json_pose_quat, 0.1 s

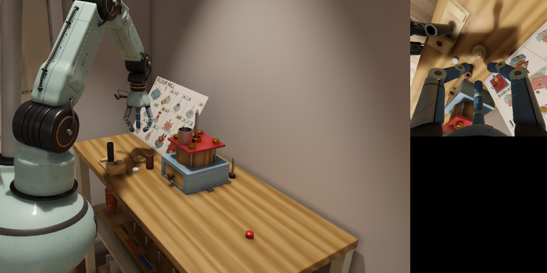R 366 300 147, -1 -1 -100, 99 12 -1, 38, tips 0 -27 147, 23 14 147, -23 13 146. Base. Camera -203 -941 641, 54 76 -36, 82 -57 5
{"arm": {"position": [0.366, 0.300, 0.147], "rotation": [0.001, -0.662, -0.750, 0.005], "gripper": 0.038, "thumb": [0.000, -0.027, 0.147], "index": [0.023, 0.014, 0.147], "middle": [-0.023, 0.013, 0.146]}, "base": [0.000, 0.000, 0.000]}

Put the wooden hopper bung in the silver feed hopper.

{"arm": {"position": [0.366, 0.300, 0.106], "rotation": [0.003, -0.662, -0.750, 0.001], "index": [0.024, 0.014, 0.147], "middle": [-0.024, 0.013, 0.146]}}
